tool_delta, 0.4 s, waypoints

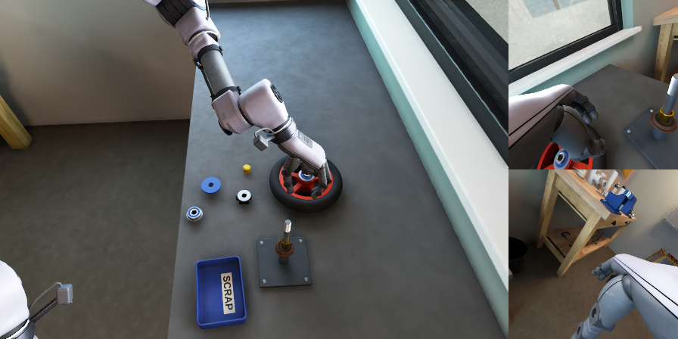R -322 654 66, 0 100 0, 34 0 -94, 96, tips 15 -12 123, 26 105 124, 5 106 125, -16 106 122, -40 102 103. L 102 619 446, -5 96 -27, -99 0 17, 38, tips 15 -20 124, 23 -73 125, 5 -73 125, -11 -40 65, -27 -38 59. Base. Camera 735, -1 77 63, 100 1 0

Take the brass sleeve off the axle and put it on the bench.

R500500500 L593516526491502529497t500498500i500501500m500502500r500501501l500500500 B500500500
